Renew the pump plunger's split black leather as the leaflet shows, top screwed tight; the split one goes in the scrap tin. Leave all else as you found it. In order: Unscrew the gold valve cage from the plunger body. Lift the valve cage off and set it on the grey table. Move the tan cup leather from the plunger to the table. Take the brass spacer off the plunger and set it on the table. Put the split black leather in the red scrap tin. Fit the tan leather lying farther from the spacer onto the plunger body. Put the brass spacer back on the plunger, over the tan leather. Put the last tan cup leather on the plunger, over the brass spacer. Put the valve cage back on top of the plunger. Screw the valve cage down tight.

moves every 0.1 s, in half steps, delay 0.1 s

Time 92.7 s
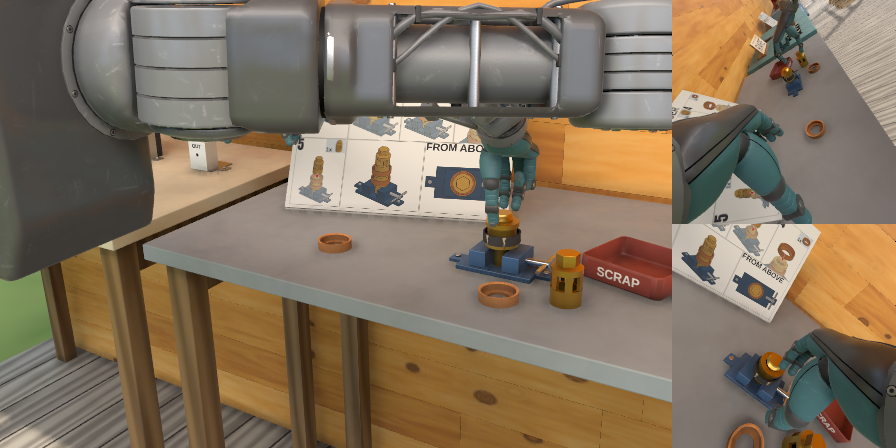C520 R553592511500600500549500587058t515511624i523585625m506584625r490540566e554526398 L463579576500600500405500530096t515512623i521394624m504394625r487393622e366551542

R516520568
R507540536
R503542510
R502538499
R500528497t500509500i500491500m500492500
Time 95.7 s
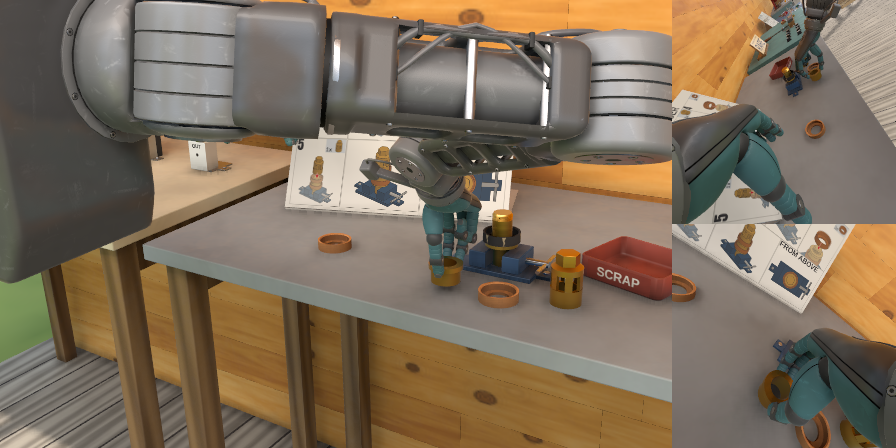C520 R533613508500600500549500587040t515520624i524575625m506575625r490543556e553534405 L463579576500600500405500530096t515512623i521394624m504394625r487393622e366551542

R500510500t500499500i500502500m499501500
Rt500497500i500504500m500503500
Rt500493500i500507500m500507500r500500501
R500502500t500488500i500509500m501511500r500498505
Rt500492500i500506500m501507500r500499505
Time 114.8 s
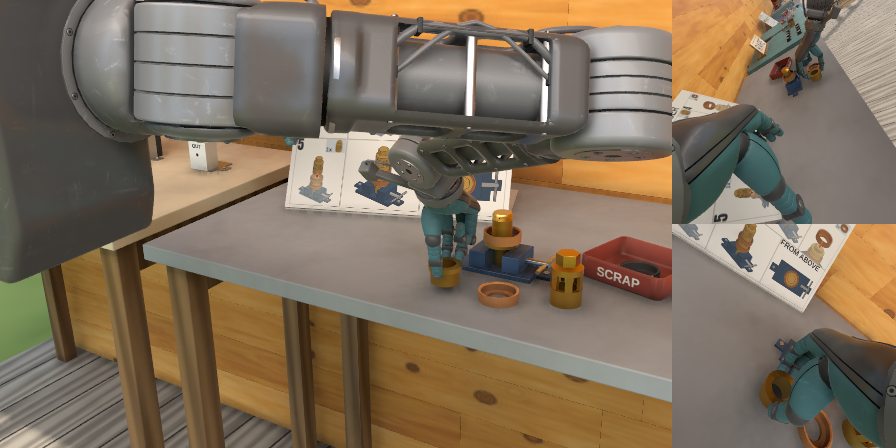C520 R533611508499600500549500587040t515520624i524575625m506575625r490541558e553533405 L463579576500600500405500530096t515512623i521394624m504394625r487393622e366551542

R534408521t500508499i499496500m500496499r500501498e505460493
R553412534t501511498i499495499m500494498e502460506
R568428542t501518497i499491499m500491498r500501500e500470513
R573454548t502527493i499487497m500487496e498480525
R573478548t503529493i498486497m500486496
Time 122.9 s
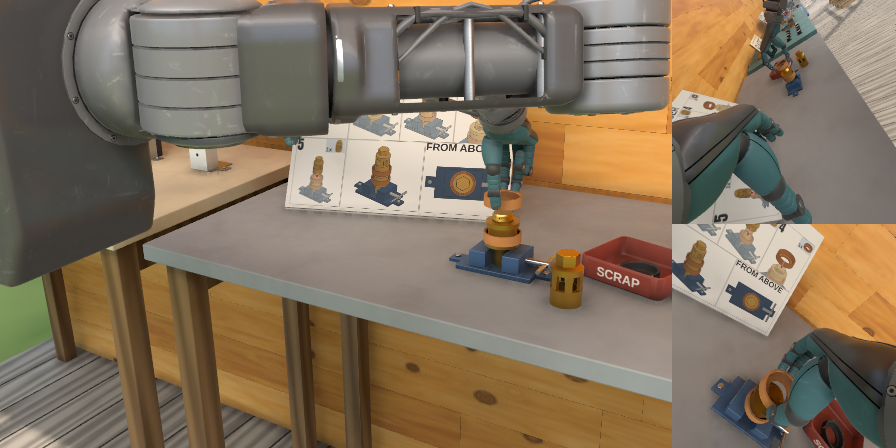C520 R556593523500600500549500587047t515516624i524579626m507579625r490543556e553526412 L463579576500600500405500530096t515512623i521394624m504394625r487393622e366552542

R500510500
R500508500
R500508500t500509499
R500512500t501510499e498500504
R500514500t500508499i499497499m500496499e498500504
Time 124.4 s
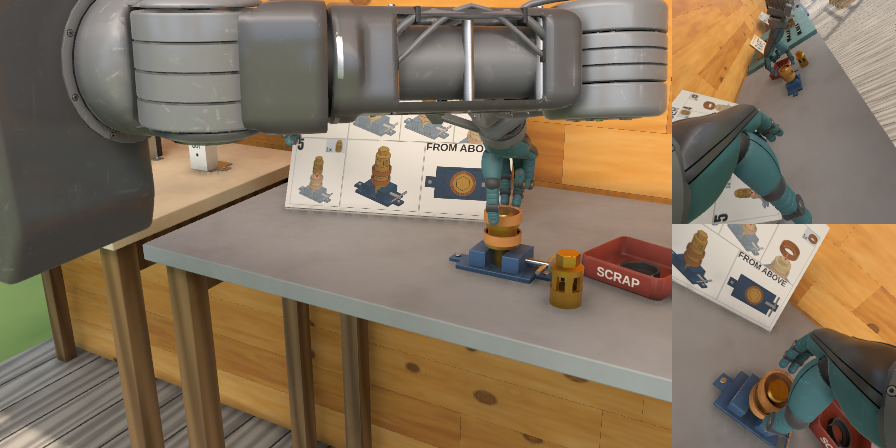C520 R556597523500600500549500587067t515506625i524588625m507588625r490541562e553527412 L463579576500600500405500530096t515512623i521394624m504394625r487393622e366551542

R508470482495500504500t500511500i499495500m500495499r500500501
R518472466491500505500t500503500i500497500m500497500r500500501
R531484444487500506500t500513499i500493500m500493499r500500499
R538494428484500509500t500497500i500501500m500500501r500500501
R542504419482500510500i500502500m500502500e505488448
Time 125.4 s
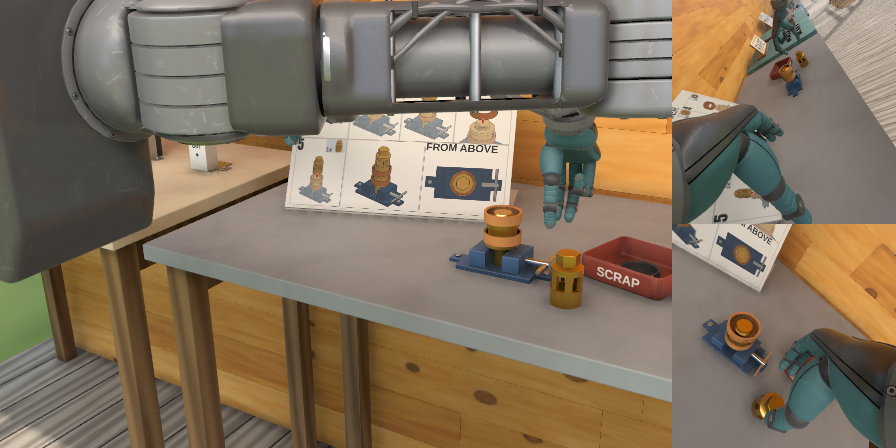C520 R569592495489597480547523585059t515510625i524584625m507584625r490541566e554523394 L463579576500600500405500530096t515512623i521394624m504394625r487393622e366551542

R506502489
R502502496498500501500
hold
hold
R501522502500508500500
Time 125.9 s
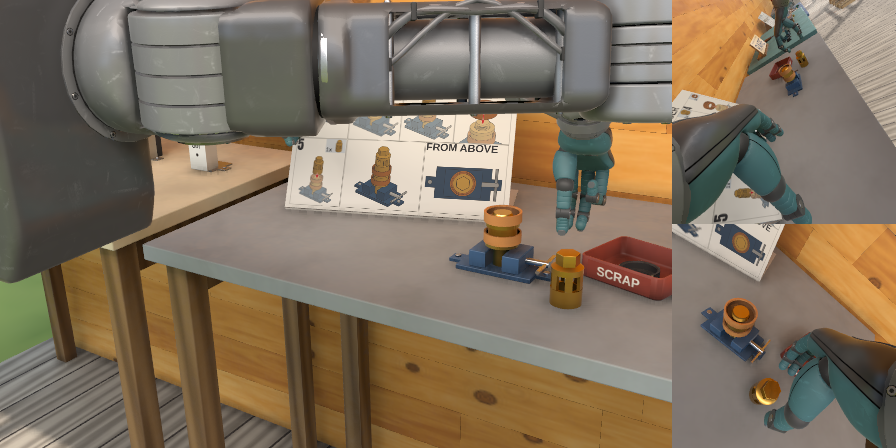C520 R571593491487597477547526584059t515510625i524584625m507584625r490541566e554523393 L463579576500600500405500530096t515512623i521394624m504394625r487393622e366551542

R503546500500518500500
R500562500500522500500
R500562500500522500500e499512511
R500550500500518500500
R502536499500512500500t500506500i500494500m500494500
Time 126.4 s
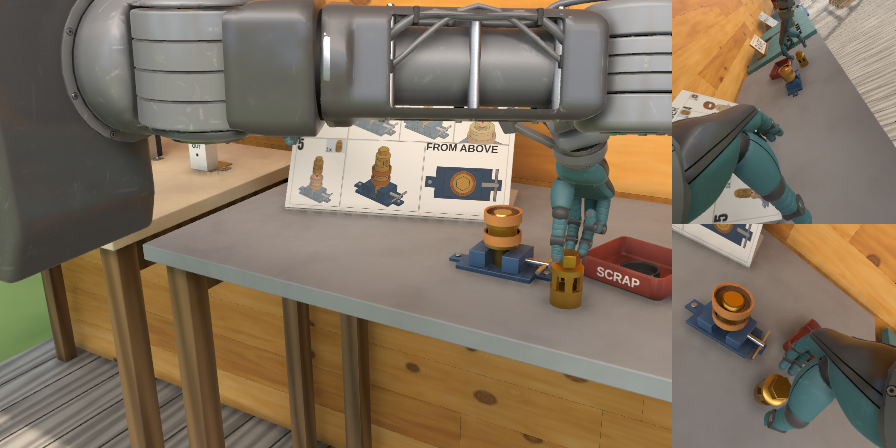C520 R571604492484597479559526577059t515510625i524584625m507584625r490541566e554526395 L463579576500600500405500530096t515512623i521394624m504394625r487393622e366551542

R500522500502508499500t500512500i500488500m500488500
R500514500t500512500i500488500m500488500
R500506500500502500500t500504500i500498500m500499500r500500499
Rt501516496i499495498m499495498r500500497
Rt503533489i498487496m499488495
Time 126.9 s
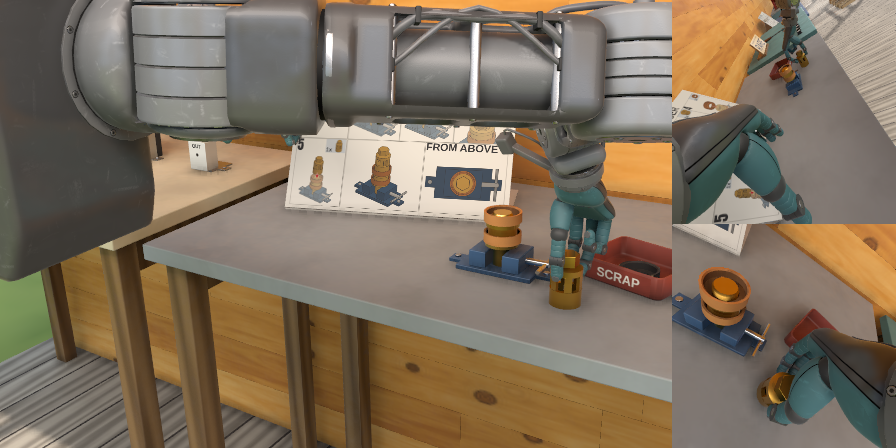C520 R572610492483597481564525573041t515518625i524574626m507574625r490541566e554528396 L463579576500600500405500530096t515512623i521394624m504394625r487393622e366551542

Rt504541484i498481495m499482494r500500497
Rt504538485r500500497
R500500500t504540483i498477494m500478492
R500494500r500500497
R500486500500498500500t503538484m500478492
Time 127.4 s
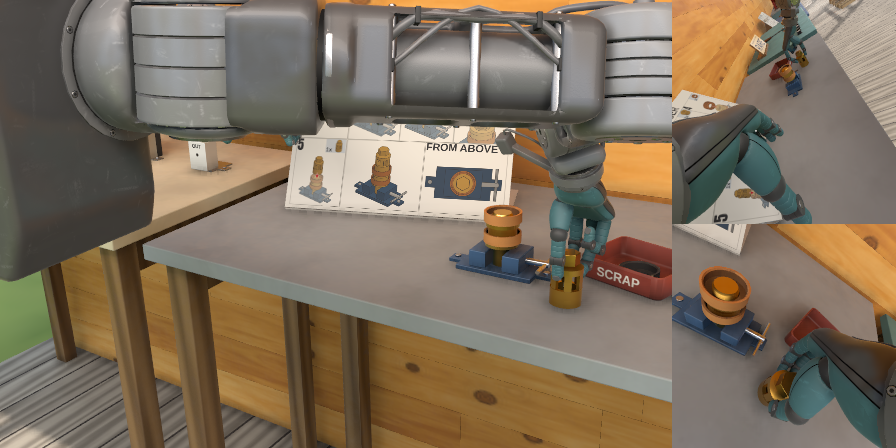C520 R571610492483597481564526572036t516523624i524574625m505574625r490541561e554528396 L463579576500600500405500530096t515512623i521394624m504394625r487393622e366551542

R501478502500484500500t502534487i497479495m500480493r500501497
R501472504499468498500t502530489i497481495m500481494r500501497
R498464507499448498500t502526492i498483496m500483495
R495458510500430500500t502523494i498485497m500485496r500501498
R494452511500416500500t501521494i498486497m500487496e501486504
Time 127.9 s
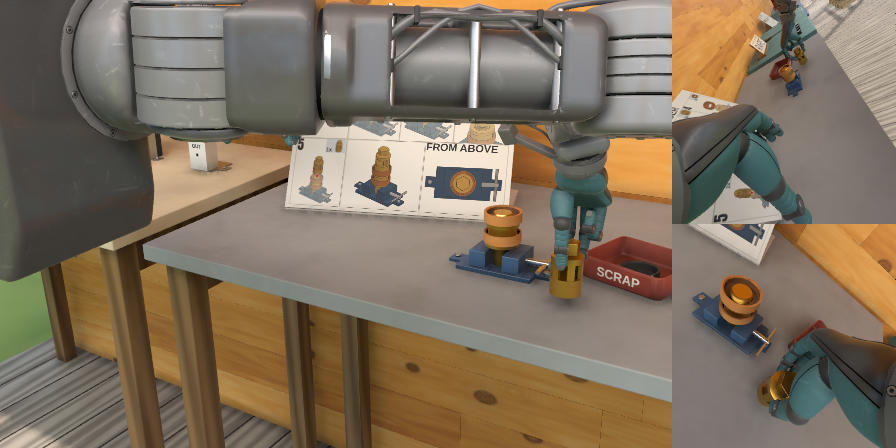C520 R571605492488597477546526585036t515523624i524574625m506574625r490542557e554527395 L463579576500600500405500530096t515512623i521394624m504394625r487393622e366551542

R492448515500406500500t501518496i498489498m500489497r500501499
R489446520500398500500t501517496i498490498m500490497
R485450526500396500500t501522494i498488497m500489496
R481454530500394500500t502525493i498487497m500487496
R481456533500394497500t502530491i498484496m500485495e492496573
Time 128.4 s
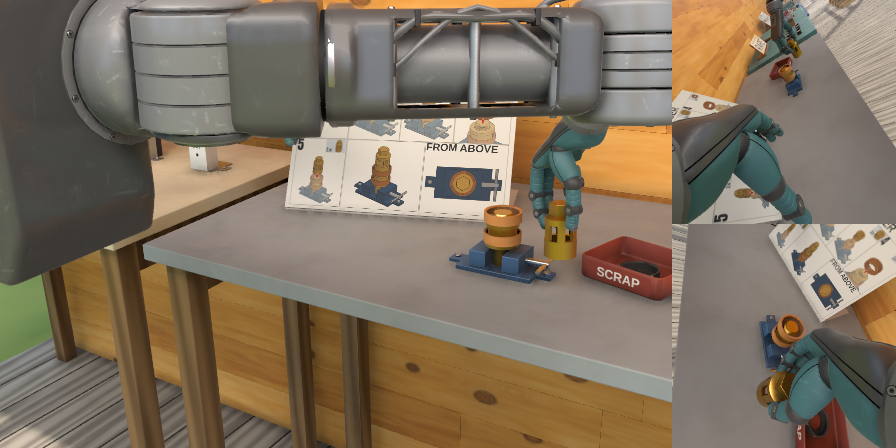C520 R569592496509597475466526590037t515522624i524573625m506574625r490543556e554526401 L463579576500600500405500530096t515512623i521394624m504394625r487393622e366551542

R480460535500394497500t503533489i498483496m500483494e487488583
R479466540500394500500t503532489e479490592
R478472542500392500500e471494599
R478476545499394498500t503530490m500484494e463490601
R478482545500394497500t502528491i498484496m500485495e457488600
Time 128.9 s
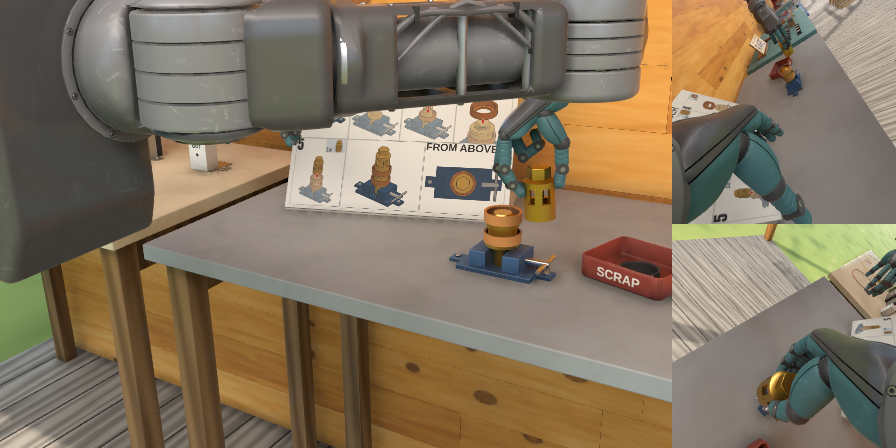C520 R564582506525597494406525522036t515523624i524573625m506574625r490543556e550524423 L463579576500600500405500530096t515512623i521394624m504394625r487393622e366551542

R478488545500396497500t502526492i498485496
R481494543500404500500t502525493i498486497m500486496
R483500538499416498500t502524494m500487496
R488504532499430498500t502523494i498487497
R490504525502446499500t502522494
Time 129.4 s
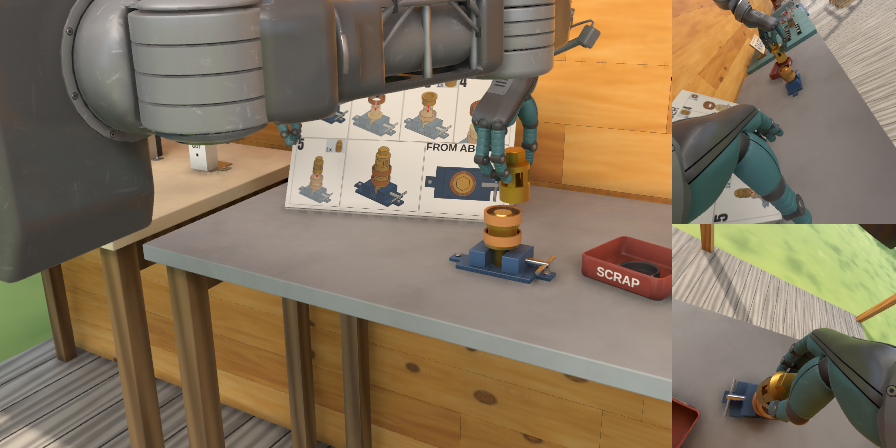C520 R559580519520597516424525440036t515522624i524573625m506574625r490543556e537523446 L463579576500600500405500530096t515512623i521394624m504394625r487393622e366551542

R493504516502462499500m501488496
R498502510500476500500
Rt502524493i498486497m500486495
Rt502525492
R502498499500500497500
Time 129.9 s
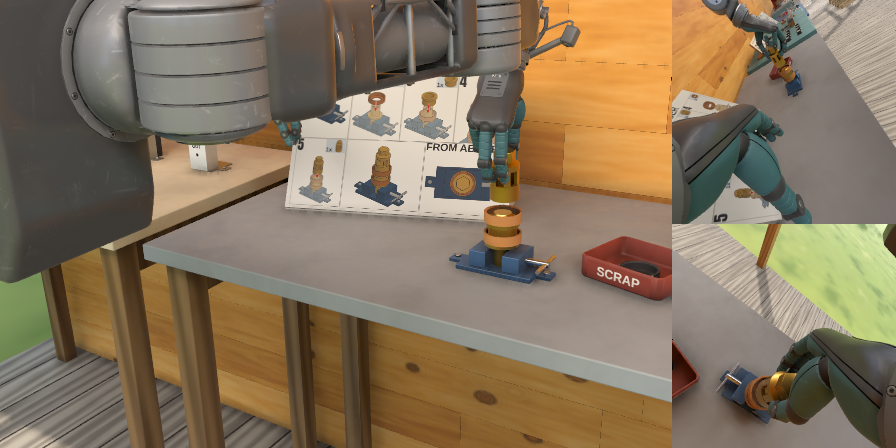C520 R557581523514597522447525419036t515522624i524573625m506574625r490543556e532523452 L463579576500600500405500530096t515512623i521394624m504394625r487393622e366551542

Ri498485496
R500498500500500500500t502526492m500485495
hold
Rt502528491i498484496
Rt502528492
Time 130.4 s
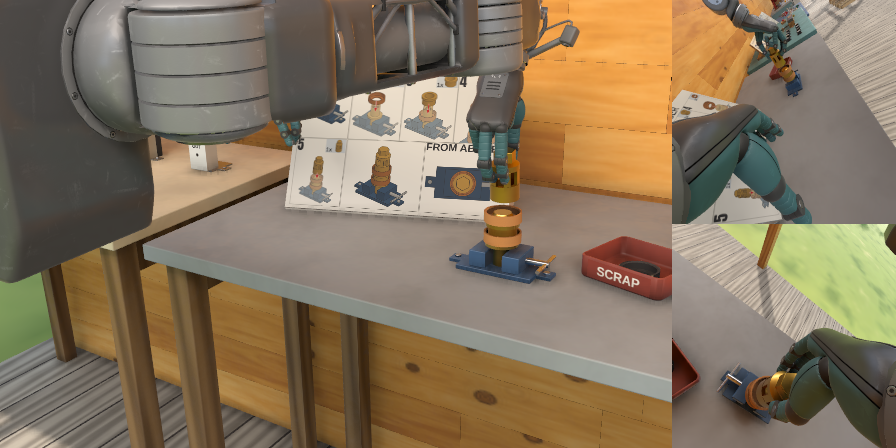C520 R557581523514597522447526419036t515522624i524573625m506574625r490543556e532523452 L463579576500600500405500530096t515512623i521394624m504394625r487393622e366551542

R499506498
R495514497t502527492i498485496
R496520498
R500520500t502525493i498486497m500486495e499502498
R500518500
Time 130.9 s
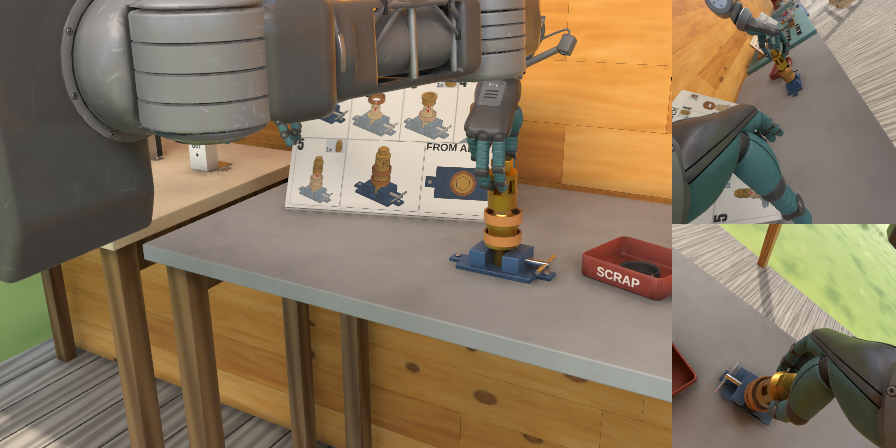C520 R556585522514597521447526419036t515522624i524573625m506574625r490543556e533524451 L463579576500600500405500530096t515512623i521394624m504394625r487393622e366551542

R500512500t502524493
R502508499m500487496
R500504500500502500500
R501504502500526500500
R501504502500554500500
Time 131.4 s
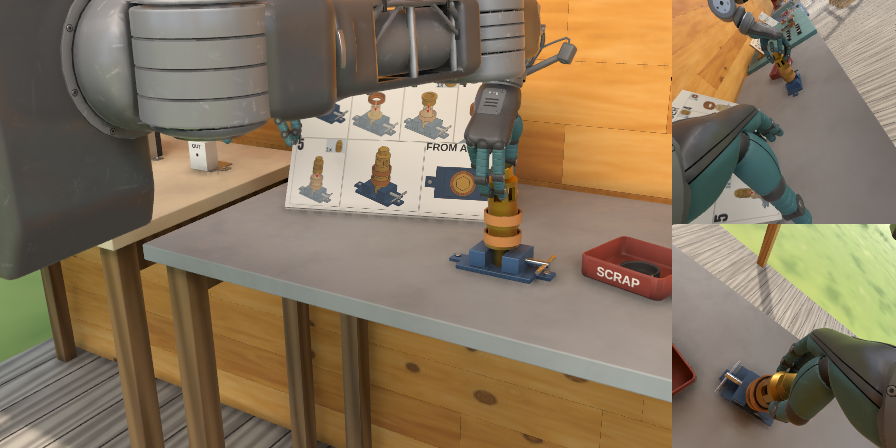C520 R556587522515597521445526420036t515522624i524573625m506573625r490543556e533525451 L463579576500600500405500530096t515512623i521394624m504394625r487393622e366551542

R501504502500584500500t502526493m500487496
R500502503502604499500e527506467
R501502502502614499500
R504502502502616499500i498489497m501489497e547502444
R505502503502618499500
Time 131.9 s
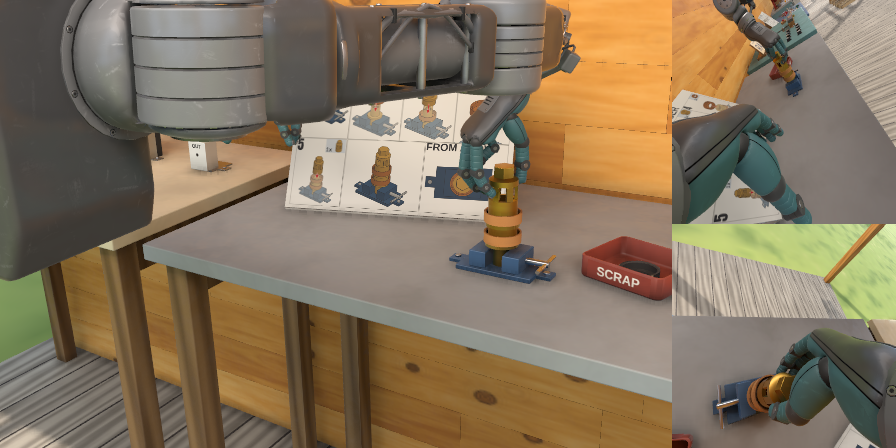C520 R556587523525597505406525479037t514520624i524571625m506573624r490543556e536527447 L463579576500600500405500530096t515512623i521394624m504394625r487393622e366551542

R507500502502618499500t504526493
R506500500502614499500e541492428
R506500500499612498500t504528492i498486497m500486496
R504500499499608498500
R504500499500604500500e521478453
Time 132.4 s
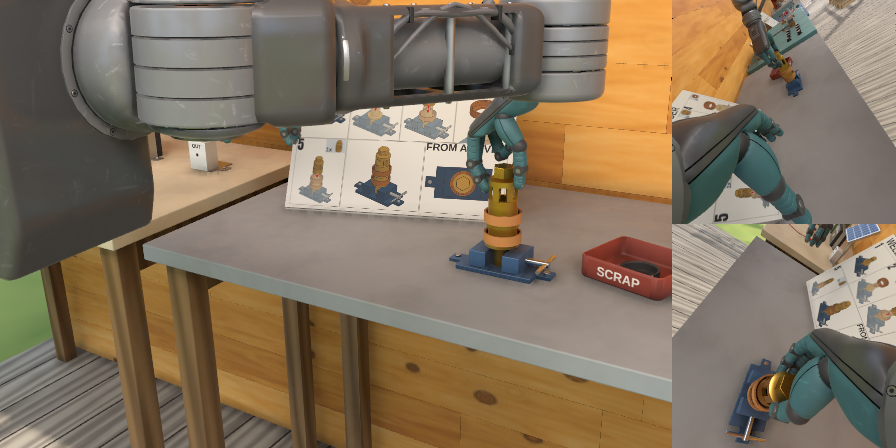C520 R556588523515597479442526578037t514521624i524573625m507574624r490543556e547526431 L463579576500600500405500530096t515512623i521394624m504394625r487393622e366551542

R503500497500602500500
R503500497499602498500
R503500497497600500500t505526492e504470489 Le498500501
R502500496498600501500
R500500497498602501500
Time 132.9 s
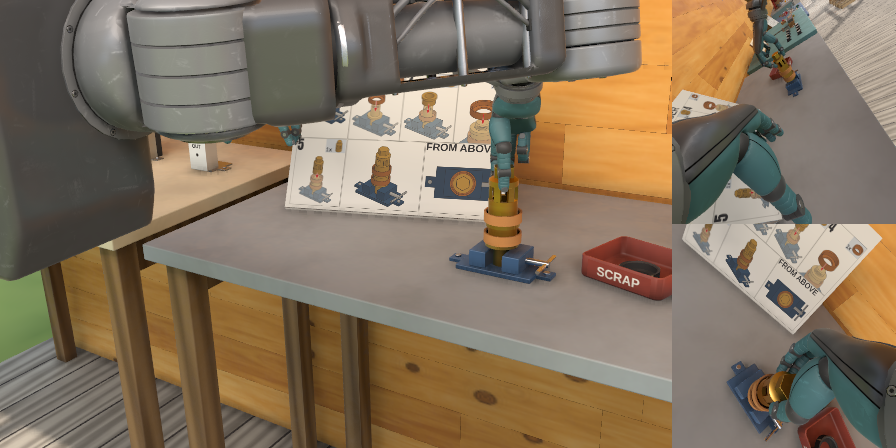C520 R556588523492597476528525593037t515522624i524573625m507574625r490543556e550520422 L463579576500600500405500530096t515512623i521394624m504394625r487393622e366551542

R500500497497604500500e491482521
R497502497496608501500
R497502497497612503500e481484543
R497502497498614501500
R496502498498616501500
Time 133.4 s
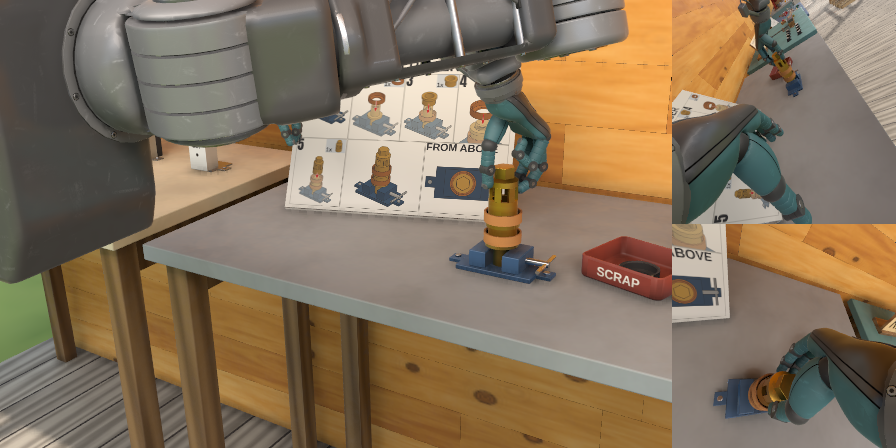C520 R556588523476597493593525528037t515521624i524573625m507574624r490543556e548516428 L463579576500600500405500530096t515512623i521394624m504394625r487393622e366551542

R496502498498616504500e472506556
R496502498498616504500
R494502500500616503500
R494502500500616503500e466518550
R496504501501616504500t503524493i498488497m500489497
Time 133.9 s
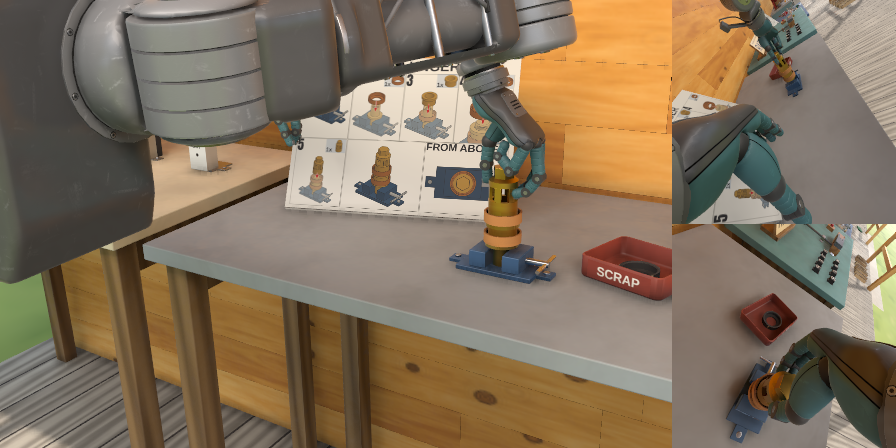C520 R557588523481597516576525440037t515521624i524573625m506574624r490543556e541518441 L463579576500600500405500530096t515512623i521394624m504394625r487393622e366551542

R496504501501602504500t501510498i499495499m500495499
R497504503501580502500t500499500i500501500m500501500
R497504503501548502500t500497500i500503500m500503500
R498504501501520502500t501496500i500504500m500505500
R498502501t501490500i499509500m500509501r500499504
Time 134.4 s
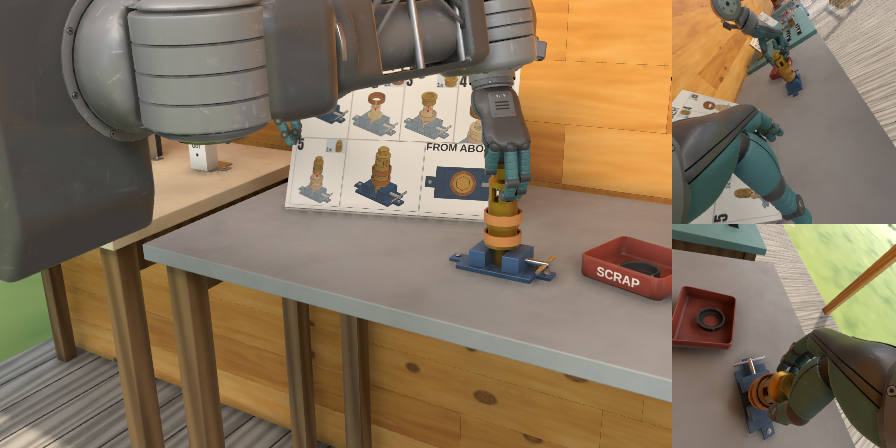C520 R557588523498597525509525404042t514519624i525576625m506577624r490543556e534523450 L463579576500600500405500530096t515512623i521394624m504394625r487393622e366551542

Rt501493500m500508501r500499505
Rt500496500i500503500m500502501r500499505
R500500500500496500500r500499505
R500500500500474500500i500499500r500499505
R501500502502446499500r500499504e516484481 Le500500500
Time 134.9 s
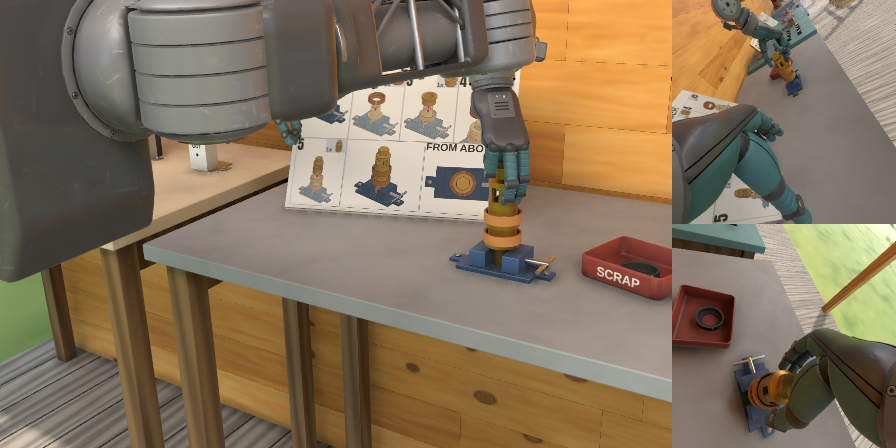C520 R557588523498597525509525404056t515511624i524582625m506583625r490541562e534523450 L463579576500600500405500530096t515512623i521394624m504394625r487393622e366551542

R504500502502418499500
R504498502500396500500
R500500503500386500500e532480454
R500498503500386500500
R498498501500386500500e531484447
